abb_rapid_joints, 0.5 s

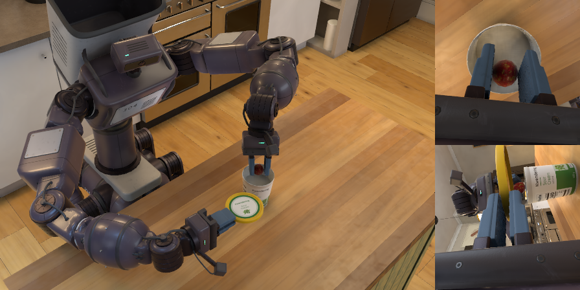R joints 96 61 -45 68 -20 59 12, 861 -157 1082, 10 100 0, 0 0 -100, 9. L joints 136 54 -82 86 -80 75 22, 791 27 1080, 26 -23 -94, -66 -75 0, 29. Torso joints 97. Camera 1380 -683 1959, -55 52 -66, 67 74 2
T_ROB_R: MoveAbsJ [96.4,60.6,-45.3,68.4,-20.1,58.9,11.6], vmax, fine, tool0;
T_ROB_R: g_MoveTo 8.8;
T_ROB_L: MoveAbsJ [135.6,54.1,-81.9,86.0,-80.1,75.2,21.7], vmax, fine, tool0;
T_ROB_L: g_MoveTo 29.4;
Set_torso [97.4];

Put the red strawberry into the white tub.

T_ROB_R: g_MoveTo 6.2;
T_ROB_L: MoveAbsJ [132.6,54.3,-82.8,88.3,-82.7,72.1,23.1], vmax, fine, tool0;
T_ROB_L: g_MoveTo 39.4;
